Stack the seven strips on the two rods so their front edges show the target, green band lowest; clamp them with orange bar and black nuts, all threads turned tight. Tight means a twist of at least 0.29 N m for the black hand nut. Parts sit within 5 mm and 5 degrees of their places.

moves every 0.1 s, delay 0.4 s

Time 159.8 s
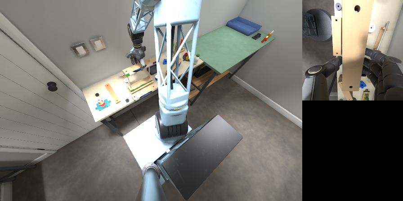C560 R473652419498600503442497581053t500461675i530539678m500538678r470538678e510510334

R500520499
R500518500
hold
R501499499
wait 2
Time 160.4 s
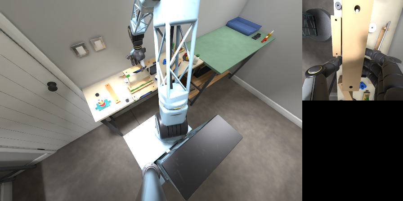C560 R473656419498600502442497581053t500461675i530539678m500538678r470538678e509511337

R500506500
R500513500
R500525500
R500534501
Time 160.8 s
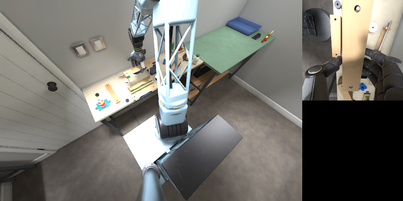C560 R473657419498600503442497581053t500461675i530539678m500538678r470538678e509512338

R500540500
R500542500
R500542499
R500542499
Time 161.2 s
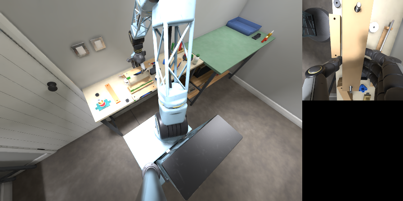C560 R473662419498600503442497581053t500461675i530539678m500538678r470538678e508513341

R500541499
R500539500
R500532500
R500523500
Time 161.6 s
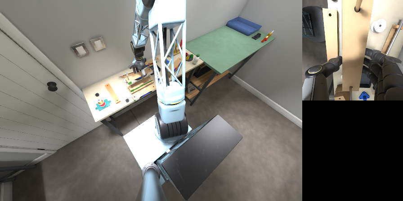C560 R473679419498600502442497581053t500461675i530539678m500538678r470538678e505520352

R500515499
R501510499
hold
R500501500
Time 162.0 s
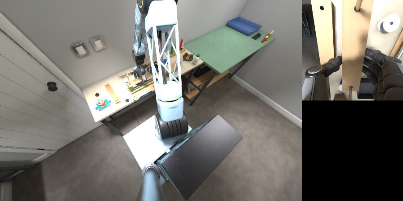C560 R473695418498600502442497581053t500461675i530539678m500538678r470538678e501528362

hold
hold
hold
Rt500514497i500491498m500491498r500491498
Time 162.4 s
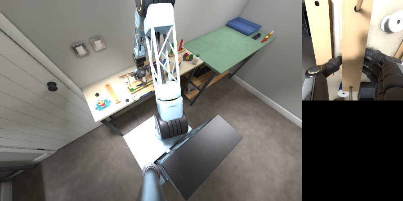C560 R473699418498600503442497581053t500461675i530539678m500538678r470538677e500530365

Rt500499500i500499500m500499500r500499500
R500499500i500501500m500501500r500501500
hold
Rt500501500i500501500m500501500r500501500
Rt500500499i500501500m500501500r500501500
Rt500496500i500505500m500505500r500505500
Rt500493500i500507500m500508500r500508500
Rt500492500i500505500m500506500r500506500
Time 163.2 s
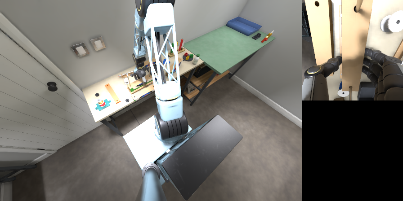C560 R473699418498600503442497581057t500459675i530540678m500539678r470539678e500530364

Rt500495500m500503500
R501497500t500499500m500499500r500500501
R501490500m500499500
R505479503500499500500t500501501
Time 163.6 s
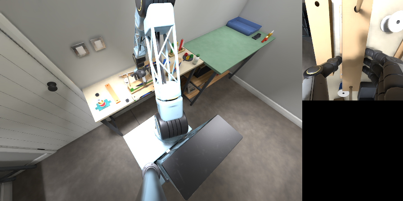C560 R473699418498600503442497581064t500456675i530544678m500543678r470543678e500530364

R512467508500498500500
R522460515500497500500
R532460520500496500500
R539465524500495500500
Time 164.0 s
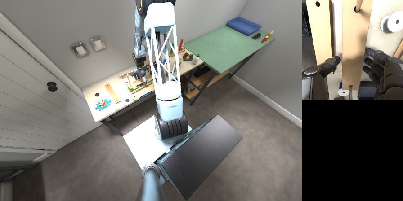C560 R473698418498600503442497581070t500452675i530546678m500546678r470546678e500529363

R544472528500495500500
R547480530499495500500e532500502
R550487531499496500500e531504507
R551492531500496500500e529507510
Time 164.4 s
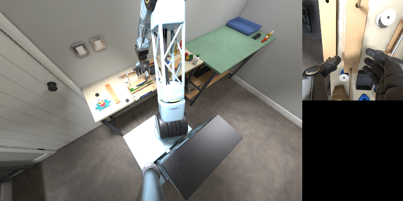C560 R481684424498600503438496579070t500453676i530546678m500546678r470545679e509523357

R552496531500496500500
R552499530500497499500
R552501531500497499500
R551502530501497500500
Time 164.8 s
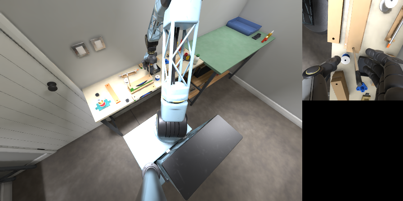C560 R499674435498600502433497574069t500453676i530546678m500546678r470545679e521522356

R551503530501496500500
R552504529501496500500
R552505529500496499500
R552507528500496499500
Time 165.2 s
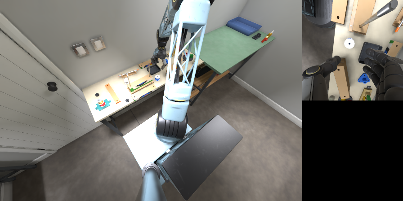C560 R520674447498600501429497571069t500453676i530546678m500546678r470545679e532526362

R552511526500495499500
R546516521501495500500
R537521516501495500500
R524521510
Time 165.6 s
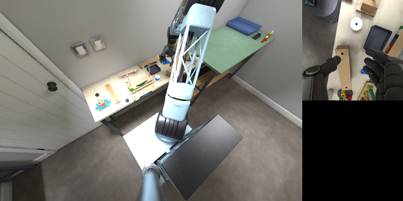C560 R540675459497600502426497567069t500453676i530546678m500546678r470545679e542533368

R511517505
R502510502
R499505500
hold
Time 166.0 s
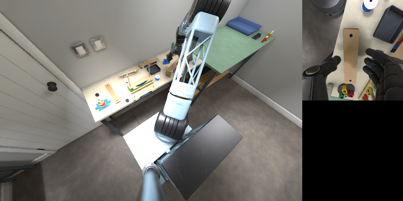C560 R559681468497600501421497562069t500453676i530546678m500546678r470545679e552543375

hold
hold
hold
R500500499
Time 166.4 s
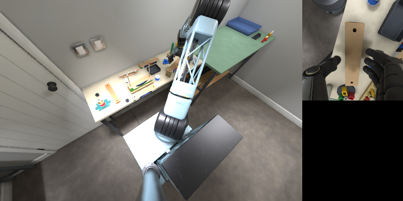C560 R562686470497600501421497561069t500453676i530546678m500546678r470545679e555547377

R501500500
R503502503500499500500
R505505508
R509511515
R512515520
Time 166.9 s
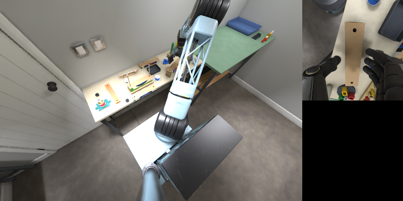C560 R562686469498600502421497561069t500453676i530546678m500546678r470545679e554547377

R511519518
R507521512t500502500i500498500m500498500r500498499
R503517505t500505500i500495500m500495500r500494499
R501512501t500509500i500492500m500492500r500491500
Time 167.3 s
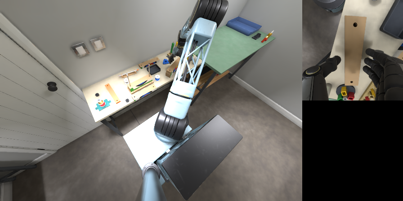C560 R565689474497600501420497560069t500453676i530546678m500546678r470545679e556550380

R500505500t500505500i500490500m500495500r500495500
Rt500505500i500495500m500495500r500495500
Rt500500499i500501500m500495500r500501500
Ri500501500
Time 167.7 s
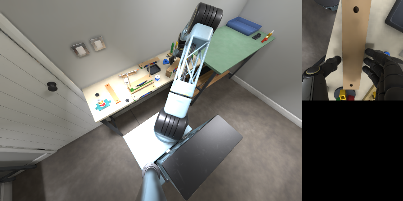C560 R567696478497600501420497560065t500455676i530543678m500543678r470542678e558558385

Rt500512497i500494499r500495499
Rt500524494i500487498m500491498r500488498
R500500500t500533490i500483496m500485496r500483496
Rm500484496
Ri500483496m500483496r500483496
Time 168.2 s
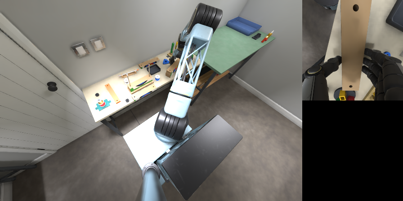C560 R567697478497600502420497560057t500457676i530539678m500538678r470539678e558558385

R499496500t500530491m500484497
R498490500
R490482503500501500500
R478475508500503500500
R463475514500506500500t500529492i500484497r500484497
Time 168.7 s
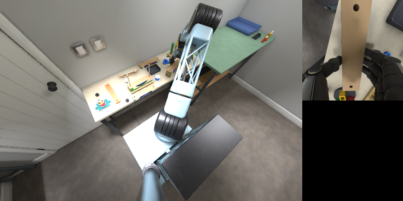C560 R567697478497600502420497560053t500461675i530538678m500538678r470538678e558559385

R451482517500508500500
R445491518500508500500e469502510
R443496519500508500500e469506512
R443500519500509500500e468510514
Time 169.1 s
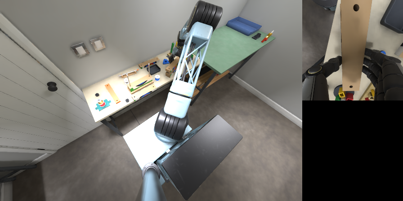C560 R563691479497600502421497561053t500461675i530538678m500538678r470537678e555556384

R442503519500509500500t500527492m500485497r500485497
R443506519500509500500
R444507520500509500500
R445510519500509500500i500485497
